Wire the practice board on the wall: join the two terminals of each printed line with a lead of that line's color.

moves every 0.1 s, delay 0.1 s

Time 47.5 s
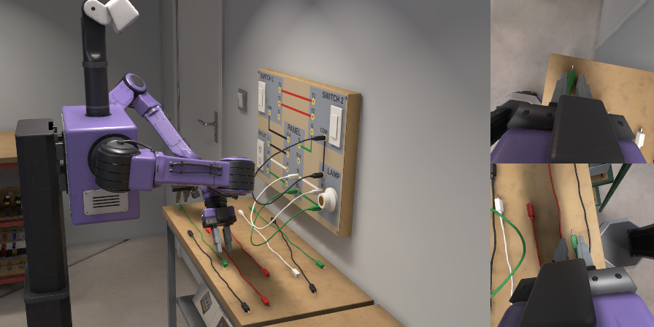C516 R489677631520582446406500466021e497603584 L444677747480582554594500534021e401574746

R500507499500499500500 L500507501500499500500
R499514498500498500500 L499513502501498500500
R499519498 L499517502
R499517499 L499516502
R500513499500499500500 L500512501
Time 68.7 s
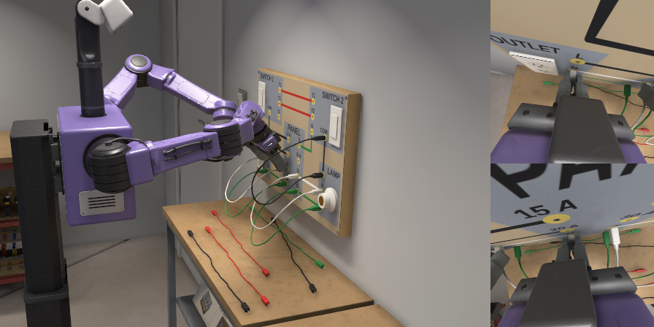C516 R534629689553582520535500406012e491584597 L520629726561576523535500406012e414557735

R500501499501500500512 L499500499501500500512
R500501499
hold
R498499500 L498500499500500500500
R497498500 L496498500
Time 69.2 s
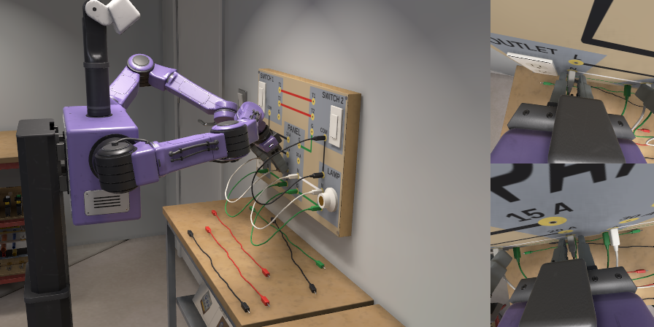C516 R535629689553583521535501406024e492583595 L520629726561576523535501406024e412556735

R494495499 L493496499
R489492495 L488492496e488500504
R481488485500502500500 L479488490500498500500
R474486473500504500497 L470485483500496500497
R468490457499508500500 L463489479499492500500
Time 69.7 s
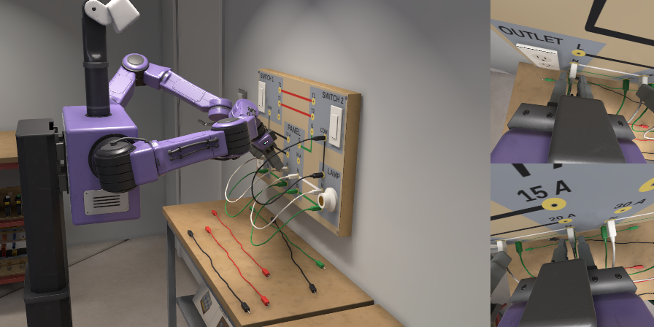C516 R529626686553582520534501406024e493581592 L514627725561576524536501407024e407555736

R467498444499512500500e513487460 L460495476499488501500
R467508435499516501500e512490459 L461505476499484501500
R469516432499519501500 L463513477499481501500
R470521431499522501500 L466519478499479501500
R470525431499524500500 L467523479499478501500
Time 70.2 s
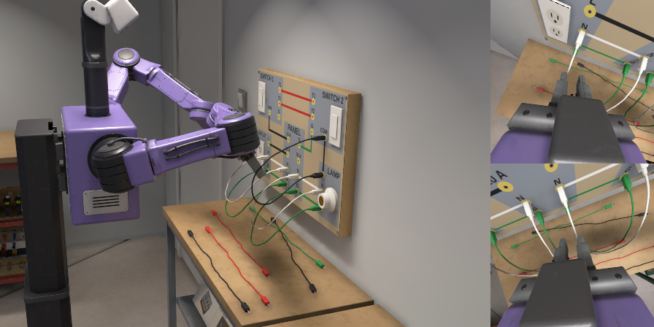C516 R515627661556582509514501401021e498575576 L497627715554576535555500416021e401551735

R471528430499526500500 L467526479498476501500
R474529429499527500500e504504473 L468528479498474501500
R479530428499529501500 L469529478498473501500
R483532428499531501500 L470531478498471501500
R488533428499533501500 L470532478498470501500
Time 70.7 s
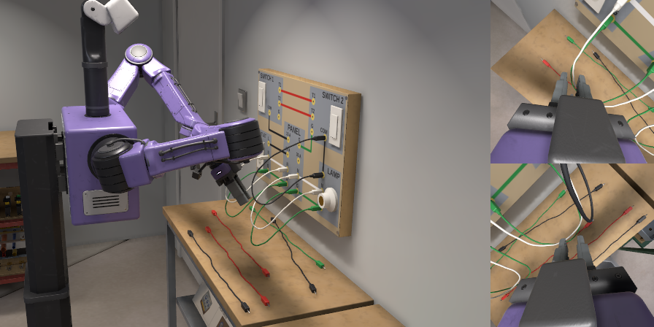C516 R503639631555582487475501403021e500575563 L483639706537578551582498443021e414547728

R491533428499533501500 L471533478498469501500
R495534429499532500500e500521460 L472534478498469501500e544522485
R498536429499531500500 L474536478498469501500
R501538430499531500500 L475538478498470501500
R504539431499530500500 L476539478498470501500
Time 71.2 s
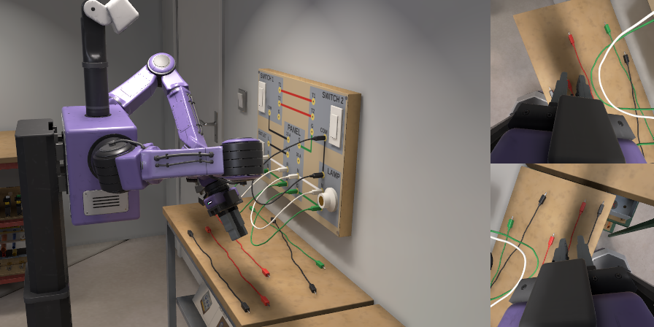C516 R500654600542582462433501426021e500582546 L470654696509580560599498487021e433553719

R506540434499529500500 L476540478497471501500
R508540438499527500500 L478540478497472501500
R508537447500523500500 L481538481498476501500
R508532459500517500500e484520470 L485534485499482500500
R506524475500510500500 L490525491499489500500
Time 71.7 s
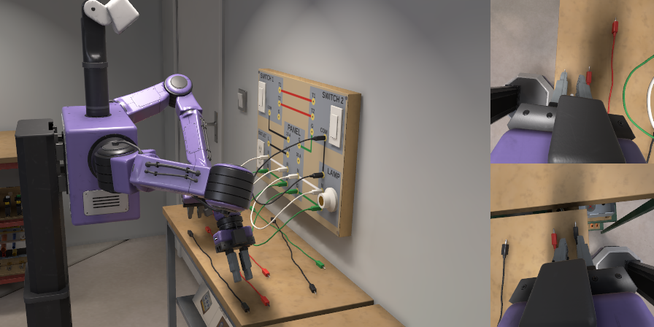C516 R503672572524582448409500459021e494592526 L461671687483581556596500529021e446570716

R503516488 L495516495
L498508499499498500500
hold
R500500501500500500500
hold
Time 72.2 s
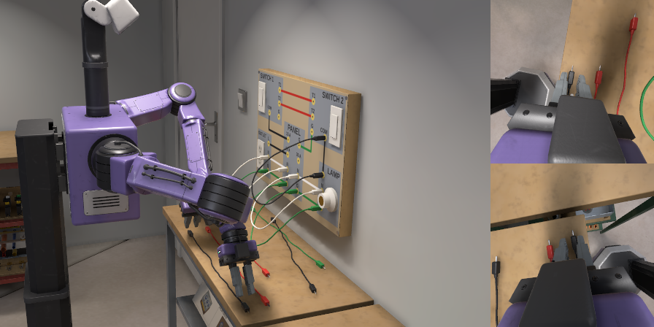C516 R504677568520582447406500465021e491596521 L459677685479582554593500536021e449577715

hold
hold
R499506500 L499507501
R499513499 L499513502500499499500
R499517499 L499518502
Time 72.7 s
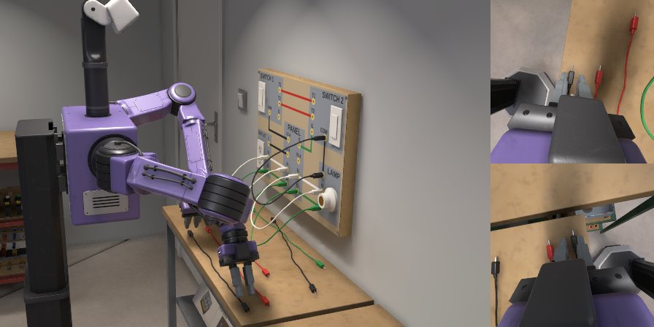C516 R504678568520582447406500465021e491596522 L459678685479582554593500536021e449577715

R499516499 L499517502
R499512500 L499513501
R499508500 L499508500
hold
L500501500
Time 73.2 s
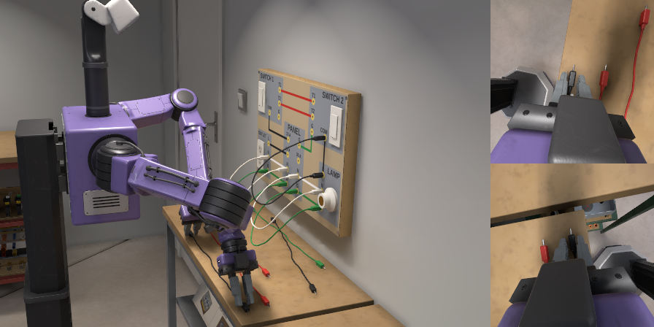C516 R504684568520582447406500465021e492599523 L458684686479582554593500536021e450582715

hold
R500500500499500500479 L500500500500500500479
hold
hold
hold
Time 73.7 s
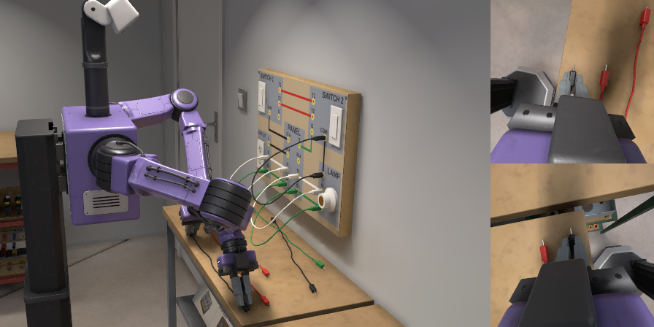C516 R504684568520582446406500465012e492600523 L458684686479582554593500536012e450582715

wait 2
R500493500 L500493500
R500485500 L500485501
R499471503501499500500 L501472501500501500500
R497461507500497500500 L503461502500503500500
R493452518500492500500e504478503 L507452505500507500500
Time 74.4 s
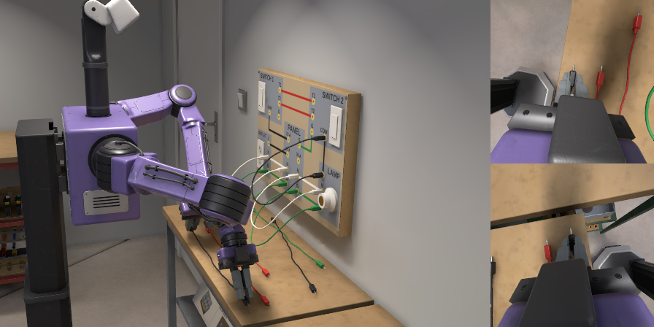C516 R504678568521582447407500464012e492597522 L459678686480582554593499536012e449579716

R489449528499487500500 L512448509500512500500
R487447540500483500500 L516447512500517501500
R488447548499480500500 L519447515501520501500
R490448553500478500500 L521449516501522500500
R492449555500476500500 L522451517501523500500
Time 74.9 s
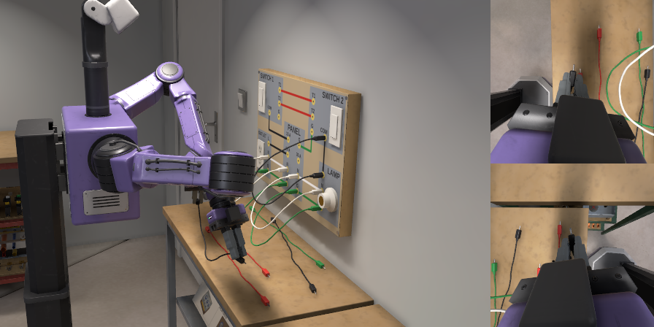C516 R499655583532582453417500444012e495585529 L465655690492582557599500514012e440560718

R494451557500475500500 L524453518501524500500
R497452560500474499500e503472542 L525455519501525500500e462477512
R501455563500473500500 L527458521501526500500e461483514
R504458565500471500500 L529461522500526500500
R509463567500470500500 L531465524500527499500
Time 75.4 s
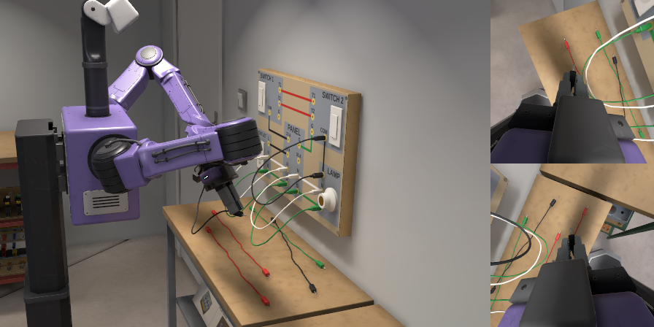C516 R498634610548582469445500416012e498572548 L476635698514582556597500476012e424548723

R512467569501470499500 L531470524501527499500
R517473571501471500500 L531475525501528499500
R521477572501472499500 L532478524501528500500
R525482572501473500500e499505532 L532482524501527500500
R527485573501474499500e500511533 L531485524501527500500
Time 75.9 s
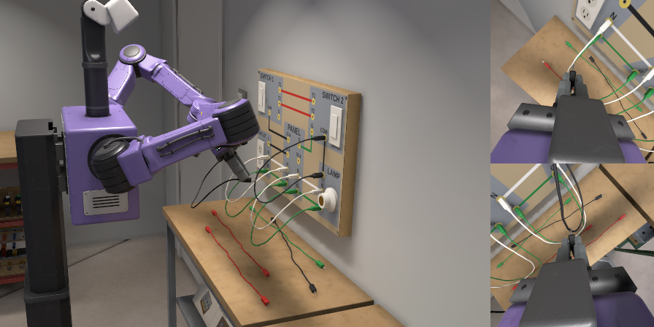C516 R505620640557582492487500401012e497565564 L490623709536582545579500438012e409547730

R528489573501475500500 L530487524500526499500
R529492572501476499500 L530489523500526499500
R530494570501478499500 L529491523500525499500
R530495566501480499500 L529492521501523499500
R530497555501484499500 L530494519501518500500
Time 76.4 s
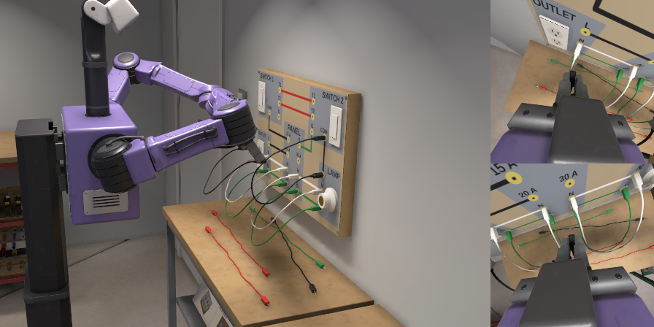C516 R517616672556582513523499403012e495569580 L504618719551581528549500413012e401554737

R530499541502489499500 L529496516500512500500
R526500525502494499500 L524497511500507500500
R520500512 L518498507
R512501504
R505501500500500500500 L503499501
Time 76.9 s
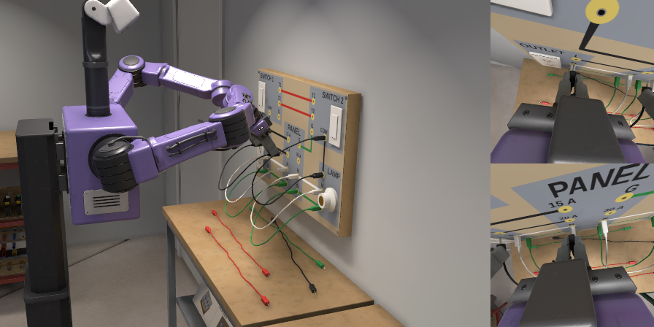C516 R528615687554581521535501406012e492574591 L515616725554581520535500406012e405557738

hold
R501500499 L500500500
hold
hold
hold
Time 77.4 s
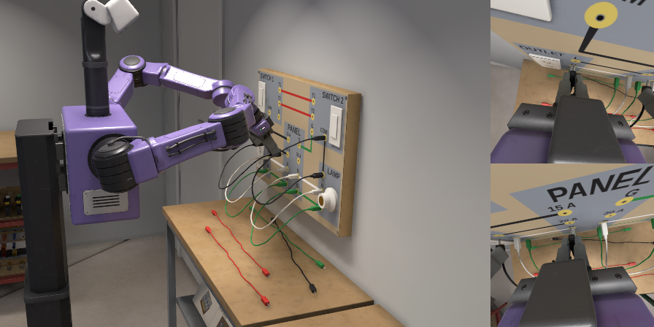C516 R528615687554581521535500406012e492574592 L515616725555581520535500406012e406557738

hold
hold
hold
hold
hold
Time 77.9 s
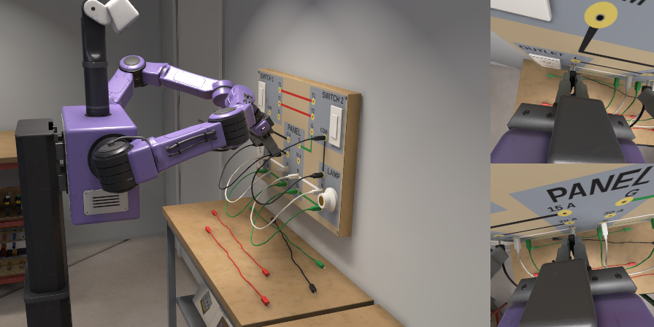C516 R528615687554581521535500406012e492574592 L515616725555581520535500406012e406557738

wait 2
R502500501 L501499500
R505501502500501500500 L503498500
R507501503 L506498501
R508501504 L508499502501500499500
R510501504 L510500503
R511502504 L511501504
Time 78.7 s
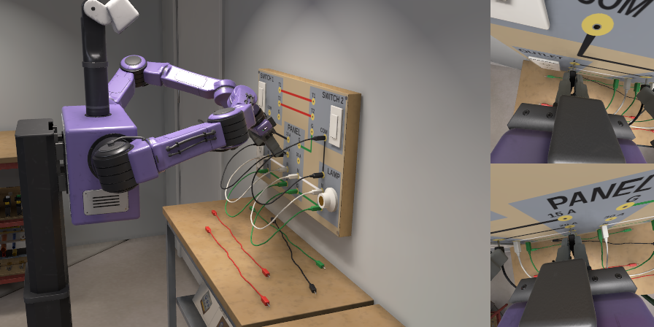C516 R531616688554581520534500406012e491575593 L517616726555581521535500406012e407557737

R515502504500500499500 L514502506500500499500
R518503505 L516503508500500498500
R520504505501500498500 L518504509501500498500
R522505505 L520505510
R520506505 L519505510
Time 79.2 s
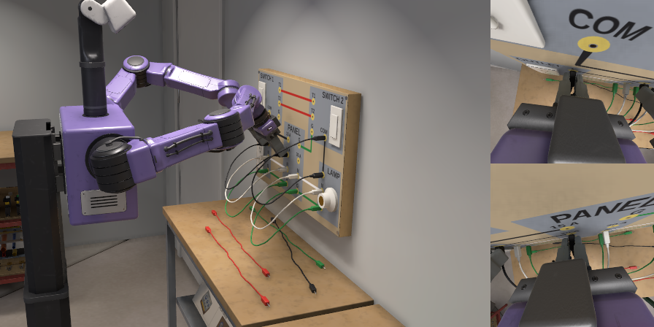C516 R534616689554582520535500406012e490577596 L520616727555581520535500406012e411557736

hold
R519506504
L519505509
hold
R518505504 L518505509
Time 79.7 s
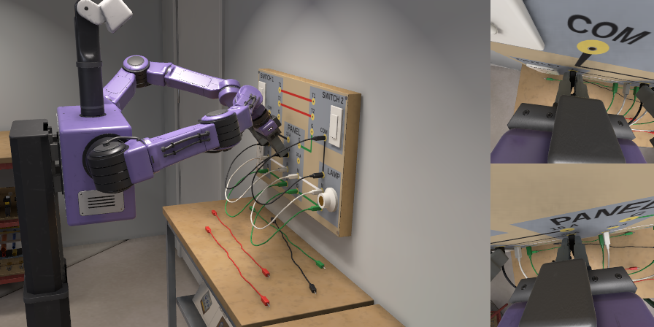C516 R534616689554582521535501406012e490577597 L520616727554582520535500406012e413557736

R513504503 L512503506501500497500
R506502501500500499500e503500495 L506502503501500498500
R502501500 L502501501500500499500
R499500499500500500512 L499500500500500500512
R499499499 L499500499
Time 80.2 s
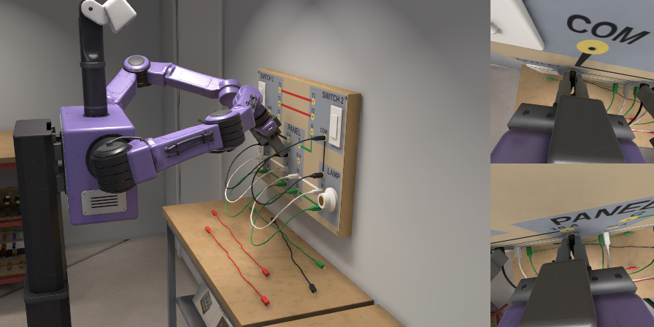C516 R534616689554582521535500406012e491577595 L520616727554582520535500406012e411557736

hold
R497499500 L497499499
R496499500 L496498500
R493496499 L494495499
R490493495 L490492497
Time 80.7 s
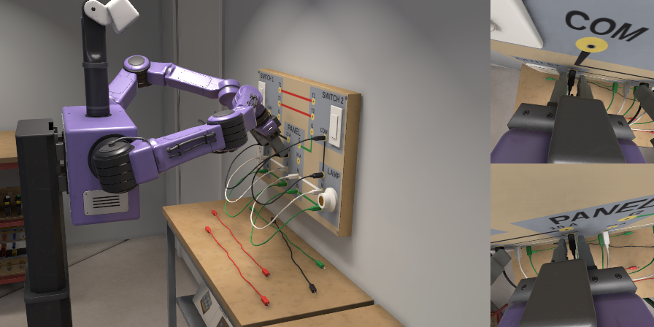C516 R534616689554582521535501406024e491577595 L519616726554582520535500406024e409557737

R482488485501502501500 L481487496498499500500
R474487473501504502497 L473484497496497501503
R467493459502509503500 L467488503492494502500
R465504447502513505500 L465495510488491504500
R468517440502516506500e515498454 L468508517485489506500
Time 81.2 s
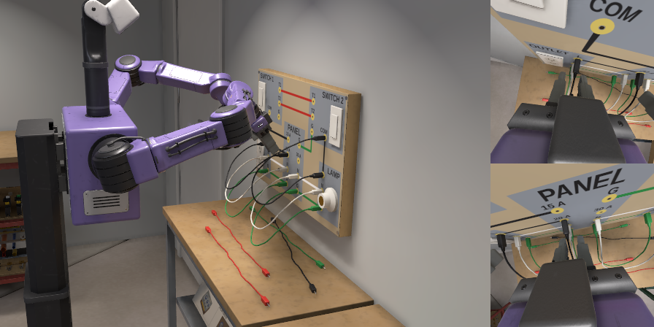C516 R525612681554582520531503405021e494572587 L511611726553583518538496408027e401557739

R470528437502517507500e515507454 L473519520484487507500
R472536438503518508500 L479530519484486507500
R473541439503519508500 L484537516484485507500
R474544440503519507500 L489541512484485506500
R474547441503519507500 L493543508484485506500
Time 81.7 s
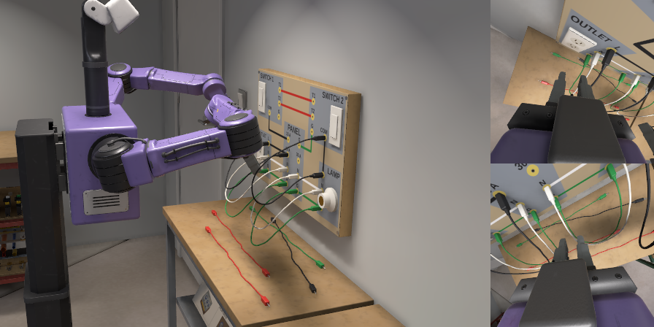C516 R511623655550586511506510401021e500574566 L499619734543590507556480420027e393565743

R476548442503519507500 L496544506483485505500
R478548442503518508500e501530458 L499544503483484505500
R482548441503519508500e498532453 L501543502482484504500
R486547439503519508500e493532449 L503541500481483504500
R494545438503520507500e487528444 L504539498479483502500e508510502
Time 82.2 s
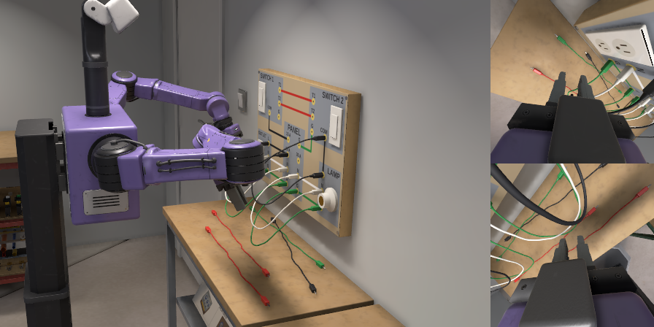C516 R501644630543590503477514404021e501586547 L497639736535593492575467442027e396571745

R503543438503520508500e480525440 L505538496477482502500e508522504
R513538439504521508500e473520440 L506536495475482501500
R522534442504522508500e469517443 L508533494473482501500
R530530448504523508500 L510530493472482500500
R537527456504524509500 L512528491472482499500
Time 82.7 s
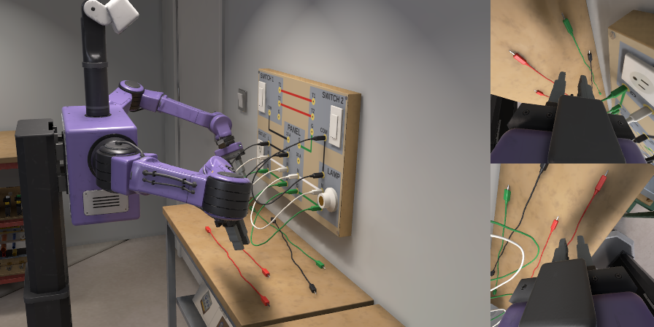C516 R503662603532595497447516417021e491597522 L500656734536588469587456479027e400580747

R544523467504525509500 L514527489471482499500
R549518477505525509500 L517525488471483499500
R553514487505526509500 L520522488470483499500
R556511495505526509500 L524520487470484499500e515538495
R556509504505527509500 L528518487470484499500e517543492
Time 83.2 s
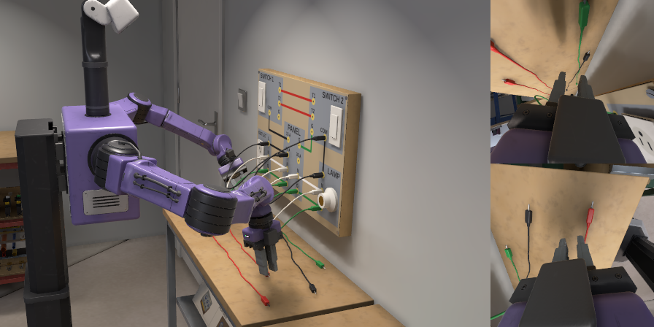C516 R522672588516599495418511444021e485599514 L506667730548569445587457523027e406592747

R555508510505527509500 L533517488470485500500e522547487
R550508515505523508500 L537515490474487500500e528545483
R542510516504518506500 L537514492479490500500e529542479
R530511513503511503500 L530510493487494500500e526531481
R518510508 L521507495e519520484
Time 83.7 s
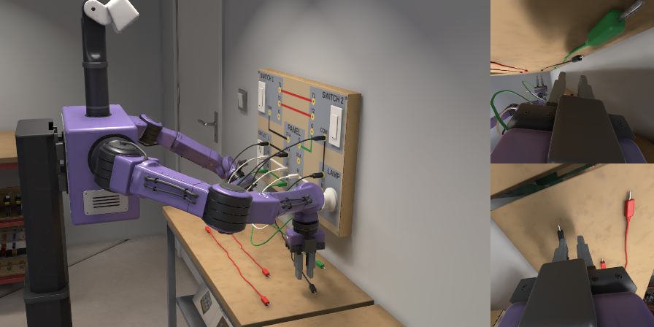C516 R545676592501600499402501479021e494604528 L521675725560544433579475555027e416611741

R508506504 L511503496
R502503502500500500500 L504500498500499499500
hold
hold
hold
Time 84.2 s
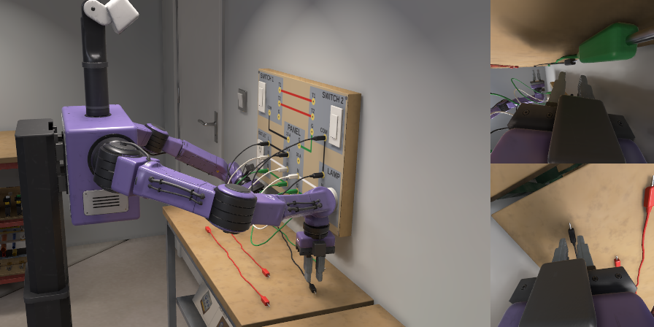C516 R550679594500600500401500484021e495605533 L526677723563540433578478559027e421616737

hold
R500506499 L504505495
R500513499 L508510490e507512491
R499517500 L510514487500499501500e508514490
R500516500500500499500 L509514487e505515490
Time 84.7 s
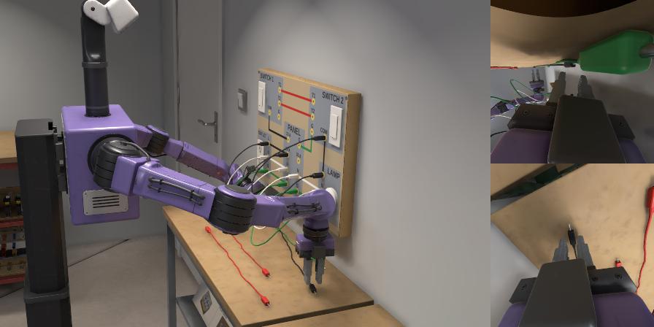C516 R550682594500600500401500484021e495606533 L528679721563539433578478559027e422617736

R500512500 L507510491e504511492
R500507500 L504505494e502508494
R500503500 L501502498
hold
hold
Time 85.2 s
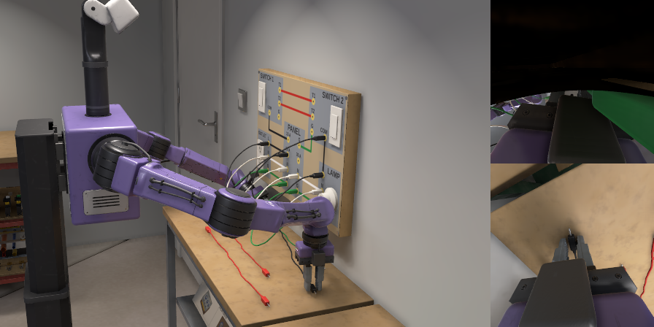C516 R550686594501600500401501484021e495608534 L530682718563540433577478560027e424622732

hold
R500500500500500500479 L500500500500500500473
hold
hold
hold
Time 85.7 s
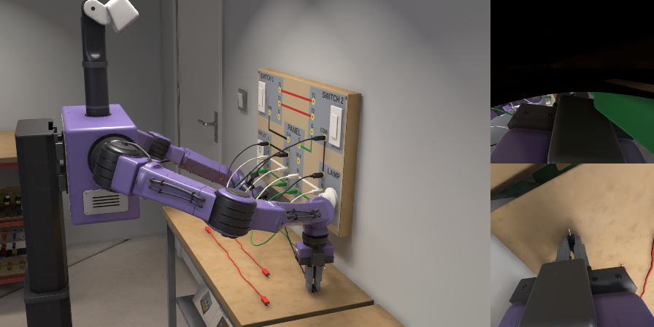C516 R550686594501600500401501484012e495608534 L530682718563540433577478560012e424622732

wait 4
R499494501 L499496502499500499500
R498489503 L498491504497501497500
R494482505 L493483506495501496500e491503505
R488480505 L484480506493502496500
R476484501 L466484500494503497500
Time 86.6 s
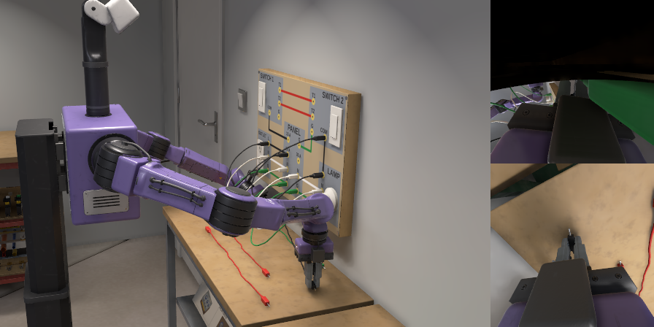C516 R549683595501600500401501484012e495607533 L529680719563536432577478560012e423622733

R465489496500499500500e490497476 L448490492496504499500
R456495491500498500500e486500471 L434494485497504500500
R452497489500497501500 L427496481498504502500
R450499488500497501500 L425497479498505503500
R450500488500496501500 L425499478498507504500
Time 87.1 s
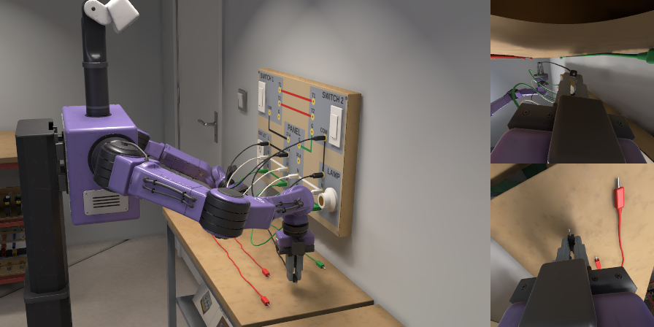C516 R534678593501600500402501482012e491605523 L507675716561531427579481558012e401618742

R450501486499494501500 L424501476497511506500
R450502484499491501500 L424502474496514509500
R452504483500490501500 L427504473496516512500
R456507484500490501500 L434506475497516512500
R469512488500493501500 L452512481500513510500
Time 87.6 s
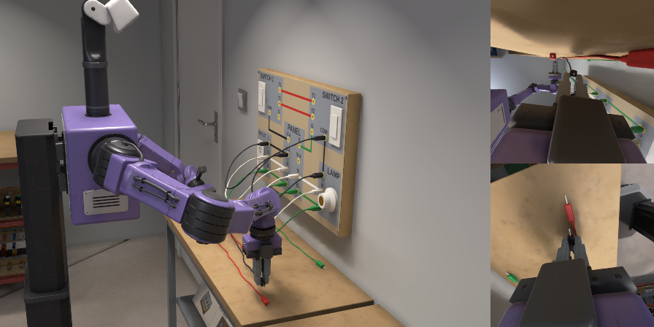C516 R512679587501600500404501472012e483603511 L474675706546534418588491546012e382607747

R482517493500495500500 L472517489502508507500
R493518497500498500500 L488519495503504504500
R498515499e499507501 L496516499503502503500
R500509500e499507501 L499510500
R500504500500500500510 L500504500501500501510
